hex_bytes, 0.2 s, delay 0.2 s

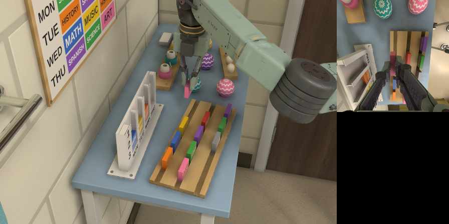R 66 620 917, 0 100 0, 94 0 -33, 11. Base. Camera 757, 1 62 78, 100 -1 0

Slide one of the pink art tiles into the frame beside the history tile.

7B361F6F08037F7787FF9800800800
